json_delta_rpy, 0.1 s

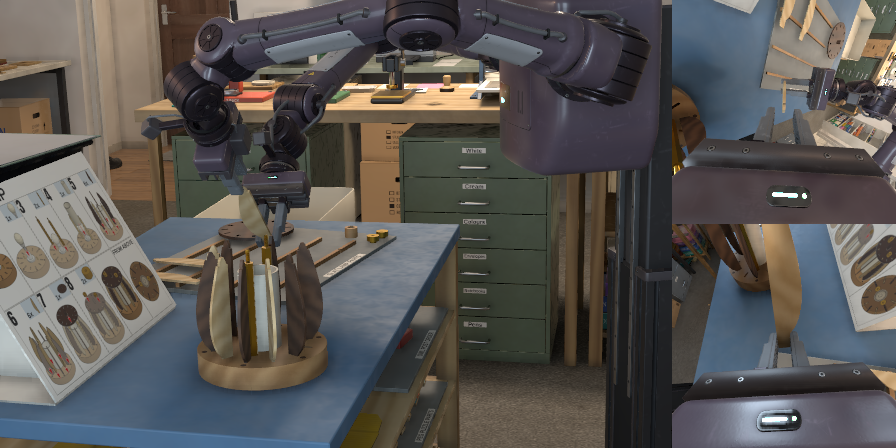R 527 -102 113, 23 70 -68, 93 -36 -6, 17. L 579 10 240, -28 -62 -73, -23 -69 68, 26. Base. Camera 668 1697 574, -14 -96 -24, -99 15 -4

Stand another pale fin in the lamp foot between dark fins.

{"right": {"grip": 0.00}, "left": {"position": {"x": -3.5, "y": -6.2, "z": -7.4}}}
